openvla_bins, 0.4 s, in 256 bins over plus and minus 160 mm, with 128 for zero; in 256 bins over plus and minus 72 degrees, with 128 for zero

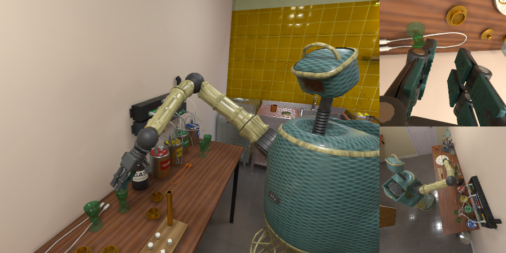R -294 240 850, -54 83 12, -37 -11 -92, 26. Base. Camera 804, 1 -94 -35

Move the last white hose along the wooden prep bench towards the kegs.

57 159 92 143 110 124 60 128 128 128
